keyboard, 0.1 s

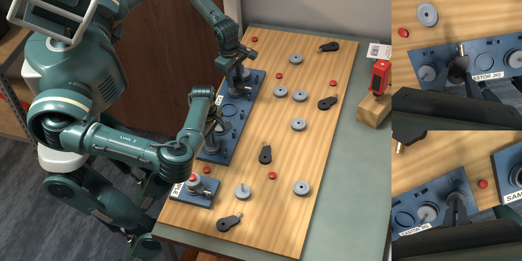R -119 1325 1094, 0 100 0, -51 0 -86, 7. L -28 1299 1332, 6 100 -5, -68 0 -73, 38. Base. Camera 1390, -9 75 65, 99 12 0

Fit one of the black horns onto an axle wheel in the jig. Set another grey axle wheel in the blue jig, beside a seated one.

R> x7 L> f4 x10
